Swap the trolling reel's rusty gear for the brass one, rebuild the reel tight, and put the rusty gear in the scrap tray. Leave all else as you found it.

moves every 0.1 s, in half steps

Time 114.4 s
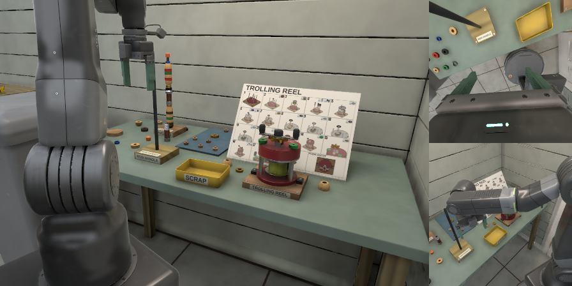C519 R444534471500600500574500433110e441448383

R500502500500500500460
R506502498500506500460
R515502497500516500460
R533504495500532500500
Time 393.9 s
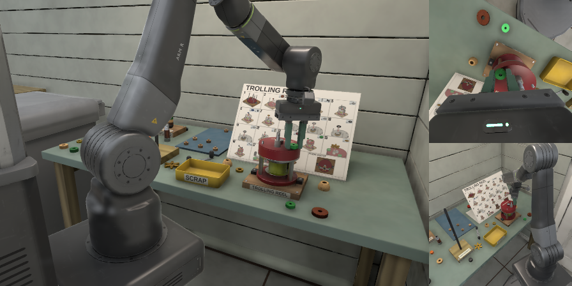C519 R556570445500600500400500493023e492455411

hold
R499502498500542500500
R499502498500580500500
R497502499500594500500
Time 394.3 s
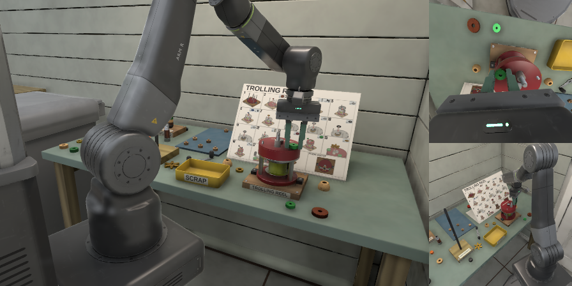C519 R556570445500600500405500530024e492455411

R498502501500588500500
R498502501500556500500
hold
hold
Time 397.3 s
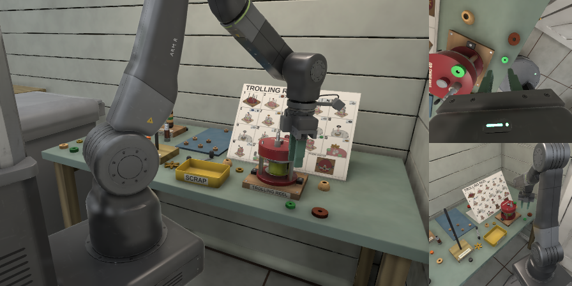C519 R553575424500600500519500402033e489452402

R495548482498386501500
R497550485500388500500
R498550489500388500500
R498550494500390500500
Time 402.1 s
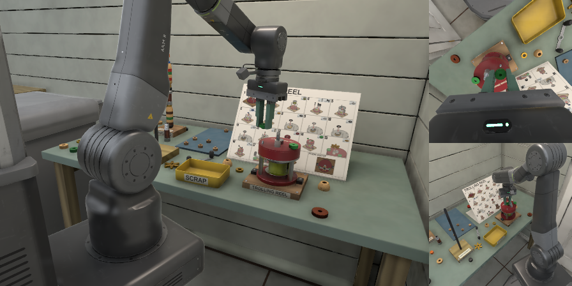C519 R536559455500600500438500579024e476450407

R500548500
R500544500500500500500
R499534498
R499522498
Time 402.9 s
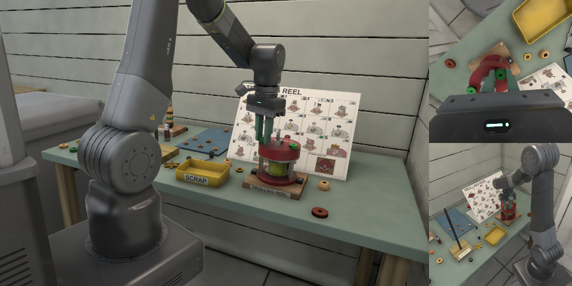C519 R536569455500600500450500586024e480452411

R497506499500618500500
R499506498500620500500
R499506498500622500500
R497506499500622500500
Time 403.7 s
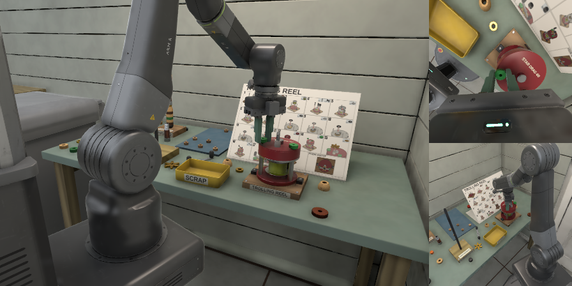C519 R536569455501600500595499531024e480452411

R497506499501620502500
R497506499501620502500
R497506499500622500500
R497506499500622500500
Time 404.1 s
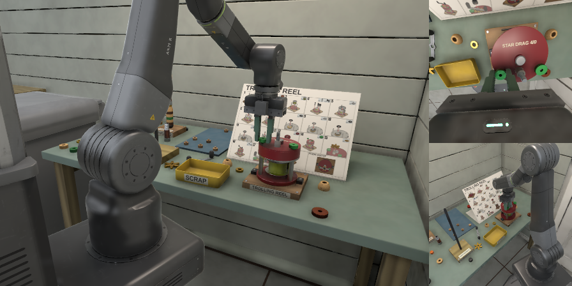C519 R536569455500600500583499445024e480452411

R497506499501620502500
R497506499500620500500
R497506499500622500500
R497506499500622500500
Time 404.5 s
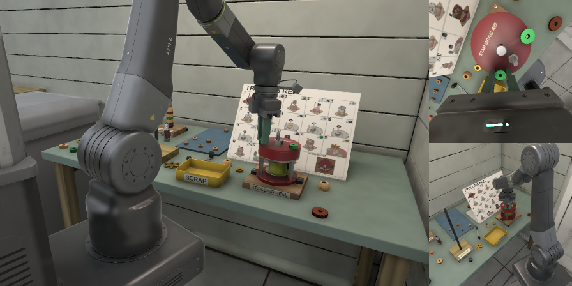C519 R536569455500600500509500400024e480452411

R497506499500622500500
R497506499502620499500
R497506499502620499500
R497506499503622501500
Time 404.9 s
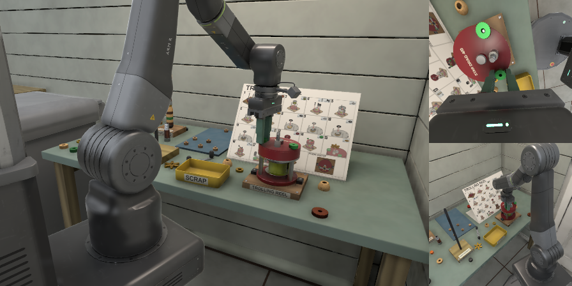C519 R536569455500600500428500431024e480452411

R497506499501622502500
R497506499500620500500
R497506499500620500500
R497506499500614500500
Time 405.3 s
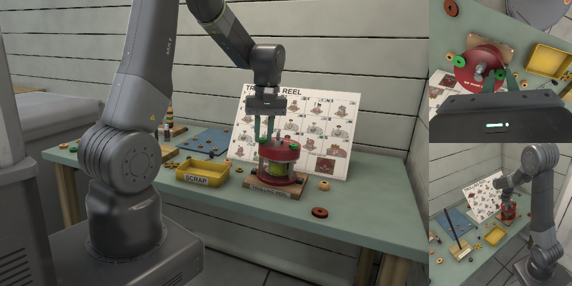C519 R536569455500600500401500513024e480452411

R497506499500572500500
R497506499500526500500
hold
hold
R497506499500502500510
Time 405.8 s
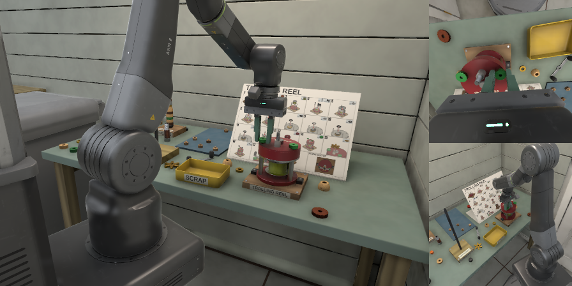C519 R536569455500600500410500543024e480452411

R497506499500502500509
hold
hold
R500502500
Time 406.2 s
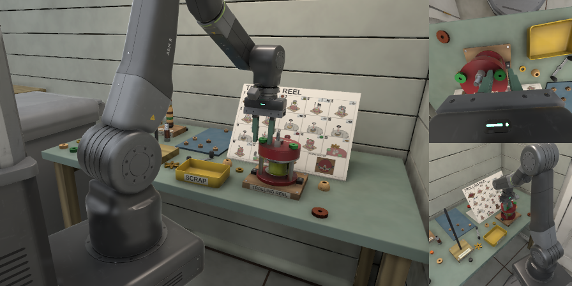C519 R536570455500600500410500544033e480452412

hold
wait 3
R500500500500452500500
R500500500500404500500
R499502498500388500500
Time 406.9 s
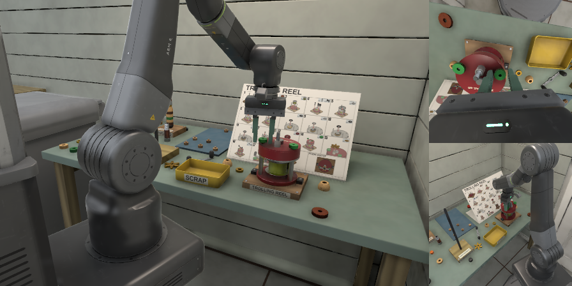C519 R536570455500600500401500510033e480452411

R499502498500388500500
R500502500500388500500
R500500500500388500500
R500500500500386500500
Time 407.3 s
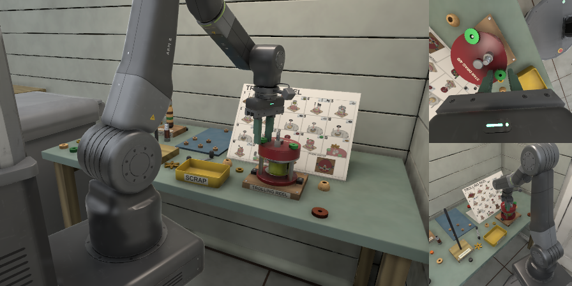C519 R536570455500600500426500433033e480452411

R499502498500386500500
R499502498500388500500
R500502500500388500500
R500502500498386501500
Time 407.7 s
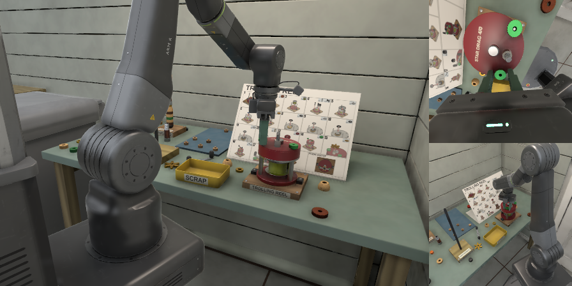C519 R536569455500600500502500400033e480452411

R500502500498386501500
R500500500500388500500
R499500498500388500500
R499502498500386500500
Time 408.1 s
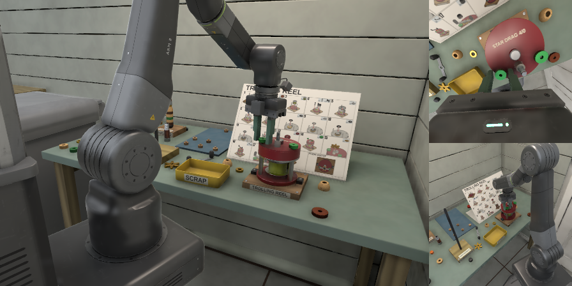C519 R536569455500600500577500436033e480452411

R500502500500386500500
R500502500500388500500
R499500498500388500500
R499500498500388500500
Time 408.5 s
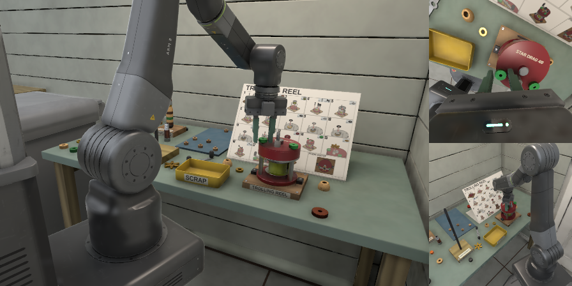C519 R536569455500600500599500515033e480452411

R500502500500386500500
R500502500500386500500
R500502500500388500500
R500500500500388500500
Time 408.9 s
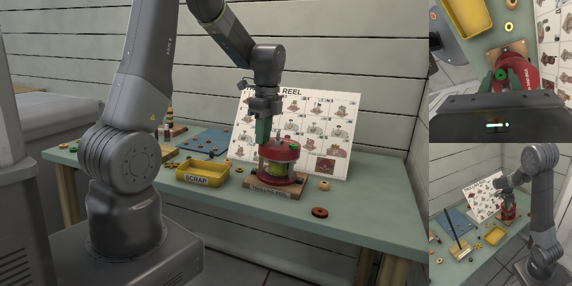C519 R536569455500600500554500584033e480452411

R500500500500394500467
R499502498500430500500
R499502498502480499500
R500502500502540499500
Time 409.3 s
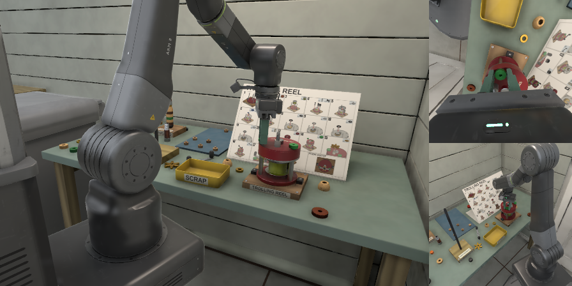C519 R536569455500600500506500600024e480452411

R500502500500588500500
R500502500500610500500
R500502500500614500500
R500502500500614500500
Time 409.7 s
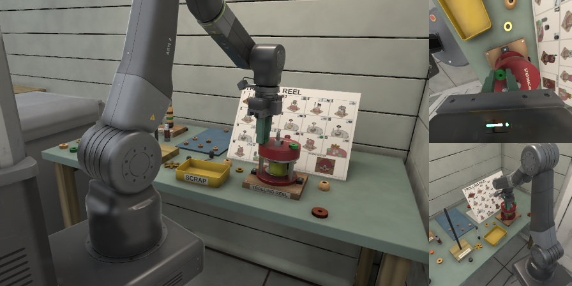C519 R536569455500600500572500569023e480452411

R499502498500614500500
R499502498500614500500
R499502498500614500500
R499502498500614500500
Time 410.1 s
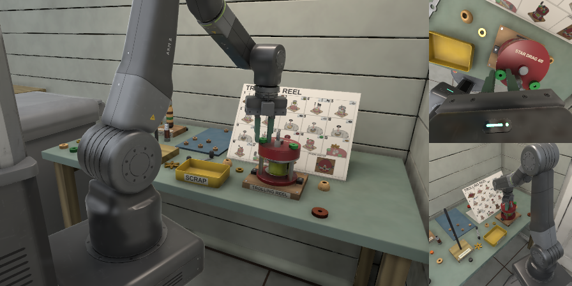C519 R536569455500600500600500502023e480452411

R499502498500614500500
R499502498500614500500
R499502498500614500500
R497502499500614500500
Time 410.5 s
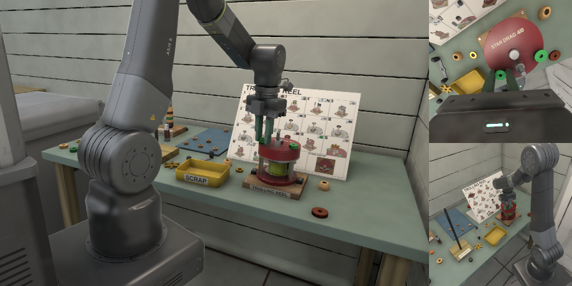C519 R536569455500600500558500419023e480452411

R497502499500614500500
R497502499500612500500
R497502499500612500500
R497502499500614500500
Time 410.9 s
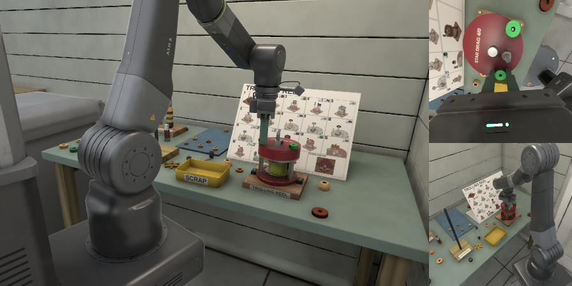C519 R536569455500600500477500403023e480452411

R497502499500614500500
R497502499500614500500
R498502501500614500500
R498502501500614500500
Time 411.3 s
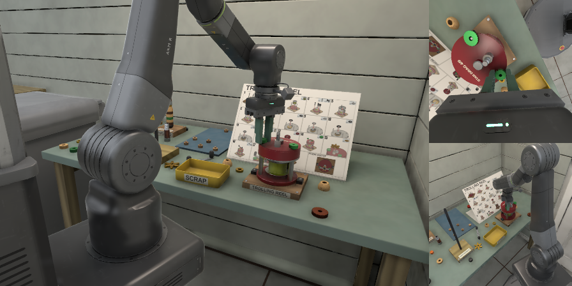C519 R536569455501600500417501444023e480452411

R498502501501614502500
R498502501501614502500
R498502501501606502510
R498502501500566500509
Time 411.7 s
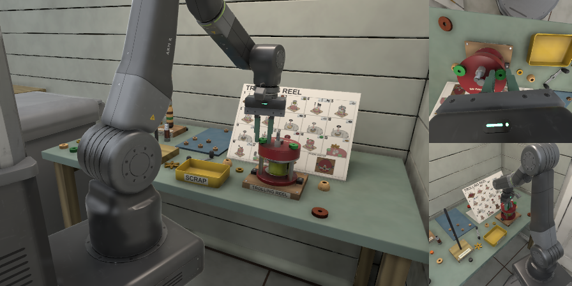C519 R536569455500600500406500534023e480452411

hold
hold
R500500500501500502500
hold
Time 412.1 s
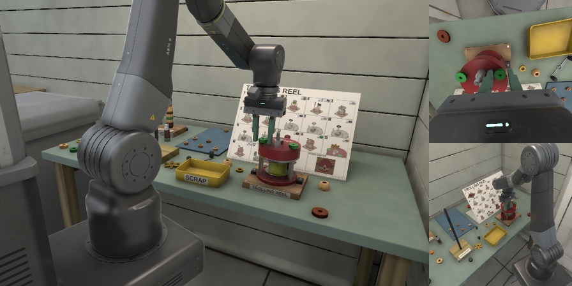C519 R536569455500600500410500544032e480452411

R499502498
hold
hold
R500502500500452500500
R500502500500406500500
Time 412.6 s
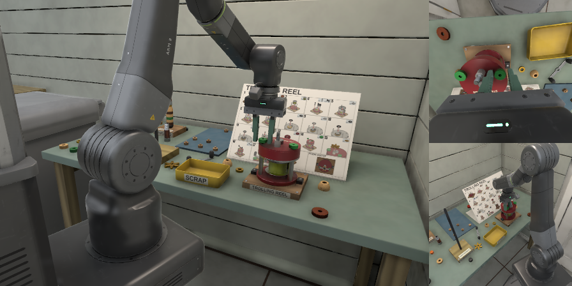C519 R536569455500600500405500531032e480452411

R500502500500388500500
R499500498500386500500
R499500498500388500500
R500502500500388500500
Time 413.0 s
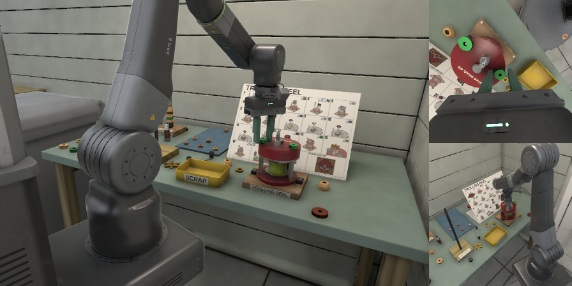C519 R536569455500600500409500459032e480452411

R500502500500386500500
R500502500500386500500
R499502498500388500500
R499502498500388500500
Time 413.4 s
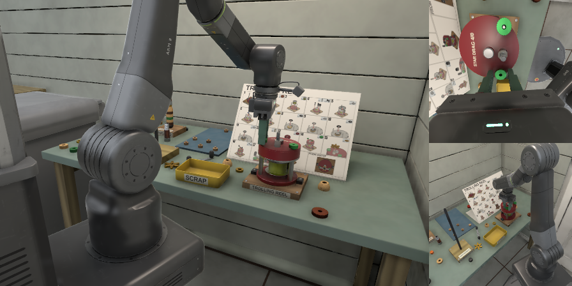C519 R536569455500600500481500402032e480452411

R500502500500388500500
R500502500500386500500
R500502500500386500500
R499500498500388500500
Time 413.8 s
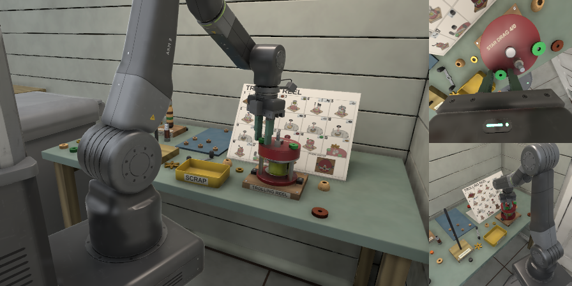C519 R536569455500600500562500421032e480452411

R499500498500388500500
R500502500499386498500
R500502500499386498500
R500502500500388500500
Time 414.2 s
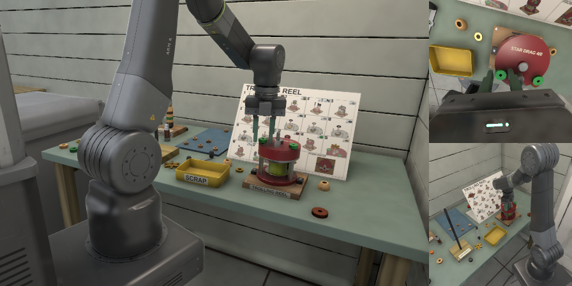C519 R536569455500600500600500494032e480452411

R499502498500388500500
R499502498500386500500
R500502500500386500500
R500502500500388500500
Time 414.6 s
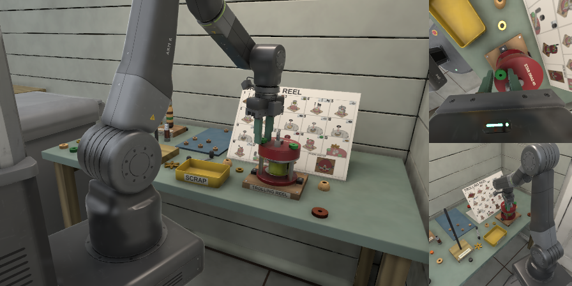C519 R536569455500600500570500571032e480452411

R500502500500388500500
R499500498500394500468
R499500498500432500500
R500502500500480500500
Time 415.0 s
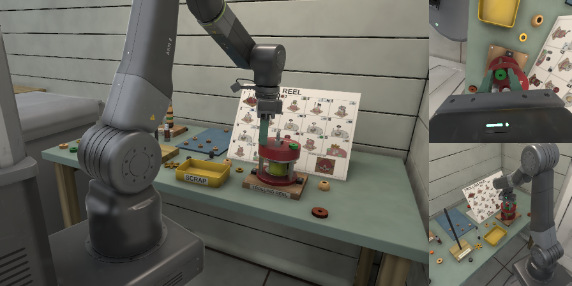C519 R536569455500600500507500600032e480452411

R500502500500540500500
R500502500500588500500
R500502500499610498500
R500502500500614500500
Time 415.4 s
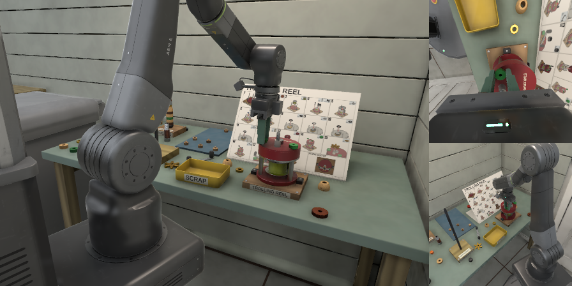C519 R536569455500600500556500583024e480452411

R500502500500614500500
R500502500500614500500
R499502498500614500500
R499502498500614500500
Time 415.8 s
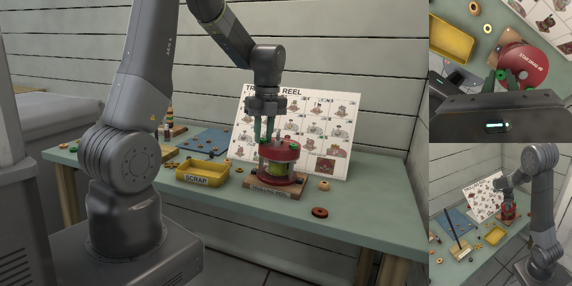C519 R536569455500600500599500512024e480452411

R499502498500612500500
R499502498500612500500
R499502498500614500500
R499502498500614500500
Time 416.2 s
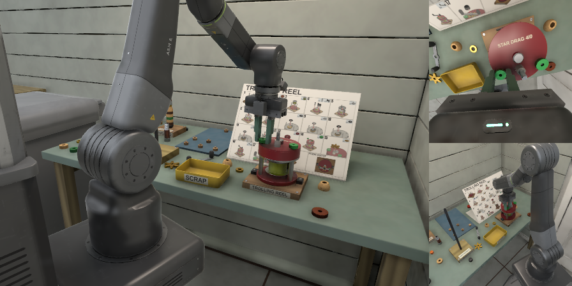C519 R536569455500600500574500433024e480452411

R499502498500614500500
R499502498500614500500
R500502500500614500500
R500502500500614500500
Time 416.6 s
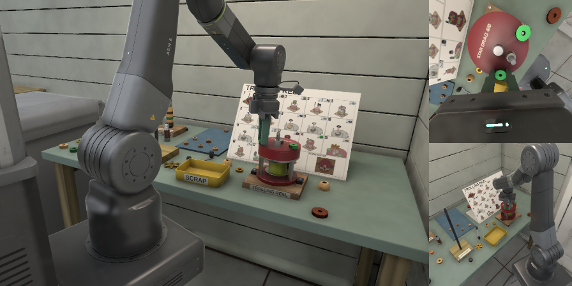C519 R536569455500600500498500400024e480452411

R498502501500614500500
R500502500500614500500
R500502500500614500500
R499502498500614500500
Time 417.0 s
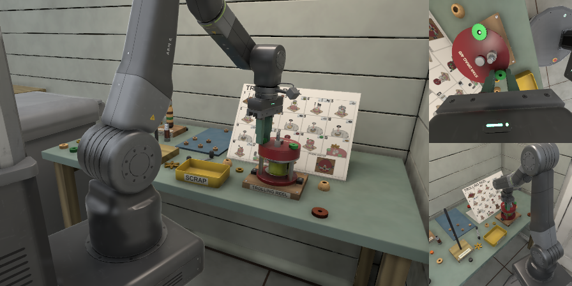C519 R536570455500600500430500428024e480452411

R500502500500612500500
R500502500500612500500
R500502500500614500500
R500502500500606500510
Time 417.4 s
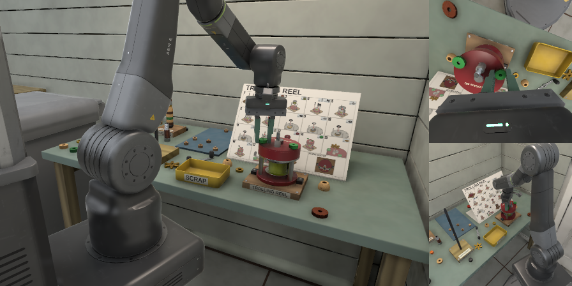C519 R536570455500600500400500505024e480452411

R500502500500566500509
R500502500500524500500
hold
hold
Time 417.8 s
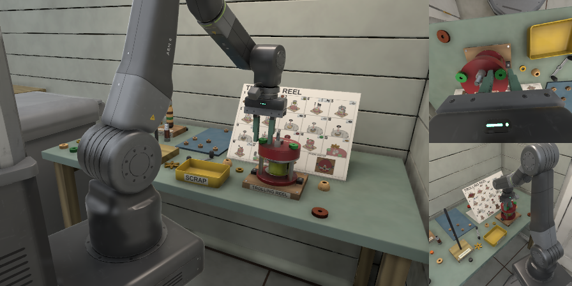C519 R536570455500600500410500544033e480452411

hold
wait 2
R497500499500454500500
R497500499500406500500
R499502498500388500500
